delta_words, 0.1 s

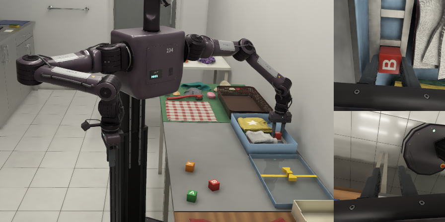R -175 694 1249, 0 100 0, -32 0 95, 30. L 637 860 1920, 0 100 0, -100 0 -5, 34. Base. Camera 1705, 2 37 93, 100 -4 0

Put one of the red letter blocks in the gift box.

R right 0 tipaway 0 L down 2 away 1 tipaway 0 close 6 B500500500
